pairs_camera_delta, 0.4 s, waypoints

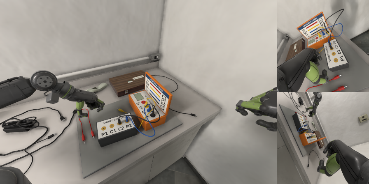R 307 72 305, 4 37 93, -79 -55 26, 14, tips 17 27 106, 17 68 108, 6 44 74, -10 40 66, -21 39 60. L -206 102 499, 6 86 51, -85 31 -42, 22, tips 17 -21 107, 17 -73 108, 6 -44 74, -10 -40 66, -22 -39 59. Base. Camera 1438, 0 -78 -63

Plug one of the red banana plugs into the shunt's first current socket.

R: position x=+0 y=+0 z=+0 grip=+1 thumb thumb_x=+0 thumb_y=+0 thumb_z=+0 index index_x=+0 index_y=+0 index_z=+0 middle middle_x=+0 middle_y=+0 middle_z=-1 ring ring_x=+0 ring_y=+0 ring_z=-1 little little_x=+0 little_y=+0 little_z=+0 | L: position x=-63 y=+59 z=+28 rotation rx=-10.2 ry=+5.0 rz=-4.4 grip=-7 thumb thumb_x=+1 thumb_y=-6 thumb_z=+0 index index_x=+1 index_y=+7 index_z=+0 middle middle_x=+0 middle_y=+0 middle_z=+0 ring ring_x=+0 ring_y=+0 ring_z=+1 little little_x=+0 little_y=+0 little_z=+0 | base forward=+0 left=+0 turn_left=+0.0
